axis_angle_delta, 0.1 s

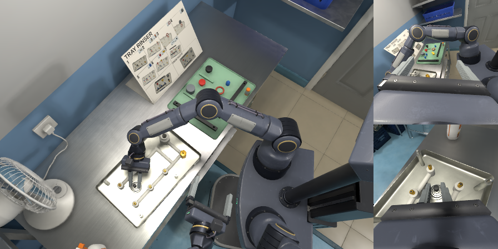R 624 84 60, -5 75 -66, 100 7 0, 24. L 321 99 376, -9 -94 -34, -92 21 -34, 110. Camera 390 261 1217, 6 -39 -92, -98 -20 2

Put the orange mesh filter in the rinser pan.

right position: -0.7 -0.8 3.0; rotation: -0.04 -0.07 1.00 6.0; gripper: 3.4
left position: 0.0 0.0 0.0; rotation: 0.65 -0.75 0.11 0.1
